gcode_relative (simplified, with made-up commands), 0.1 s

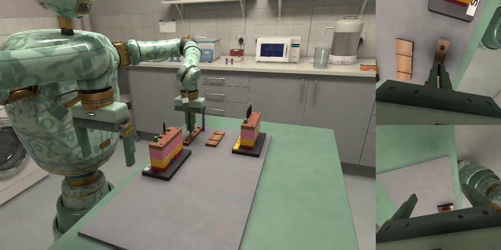R 411 -272 187, 0 0 -100, -100 0 0, 110. L 413 198 59, 0 1 -100, -100 0 0, 6. Base. Camera 781 -664 468, -37 84 -39, 92 39 -3

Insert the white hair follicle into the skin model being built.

T1 G91 G1 X0.0 Y0.0 Z0.0 A0.0 B0.0 C0.0 S110.0
T2 G91 G1 X0.0 Y-3.5 Z14.8 A0.0 B0.0 C0.0 S0.0
